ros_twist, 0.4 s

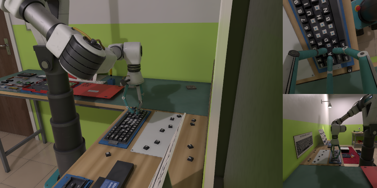R 365 53 25, 0 0 -100, -63 78 0, 16, tips 0 -15 199, 13 7 200, -12 7 200. Base. Camera 628 -825 474, -24 90 -37, 97 25 -3

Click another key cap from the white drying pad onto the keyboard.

twist: {linear: {x: -0.001, y: 0.000, z: 0.001}, angular: {x: 0.00, y: 0.00, z: 0.00}}
gripper: {position: 0.024}
thumb: {thumb_x: 0.000, thumb_y: -0.006, thumb_z: 0.000}
index: {index_x: 0.006, index_y: 0.004, index_z: 0.000}
middle: {middle_x: -0.010, middle_y: 0.003, middle_z: -0.001}
cmd_vel: {linear: {x: 0.000, y: 0.000}, angular: {z: 0.000}}
